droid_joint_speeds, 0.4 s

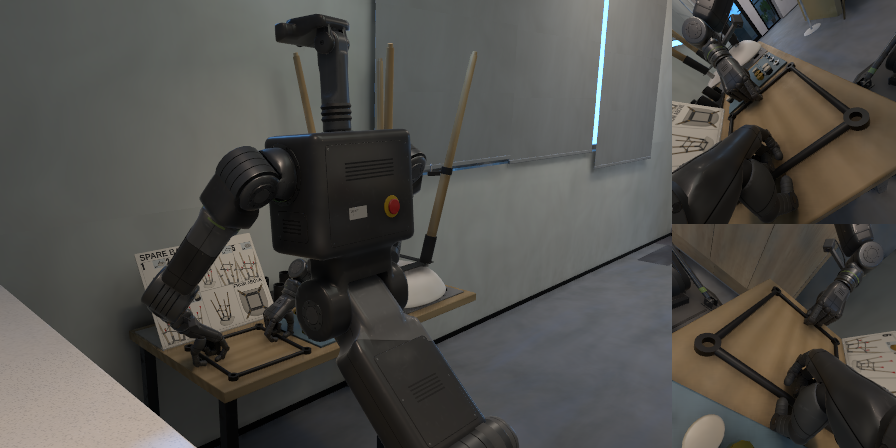R joints 33 24 -42 58 77 -62 -86, 447 -156 547, 0 0 -100, 3 100 0, 10, tips 17 30 105, 17 65 108, 6 44 69, -10 41 62, -22 40 55. L joints 38 17 -52 53 79 -58 -83, 453 84 545, 0 0 -100, 4 100 0, 13, tips 17 -27 106, 17 -67 107, 6 -43 70, -10 -41 62, -21 -39 55. Torso joints 245. Base. Camera -881 852 1266, 71 -67 -21, -68 -73 0

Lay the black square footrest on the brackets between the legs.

[0.00, -0.01, 0.00, -0.03, 0.00, 0.00, -0.02, 0.92, 0.001, 0.010, 0.000, 0.002, -0.013, 0.001, 0.000, -0.001, 0.007, 0.000, 0.000, 0.004, 0.000, -0.001, 0.006, 0.00, -0.01, 0.01, -0.05, 0.01, 0.00, -0.04, 1.00, 0.005, -0.046, -0.023, 0.011, 0.050, -0.024, 0.000, 0.000, -0.003, 0.000, 0.001, -0.001, 0.001, -0.002, 0.002, 0.000, 0.000, 0.000, 0.000]
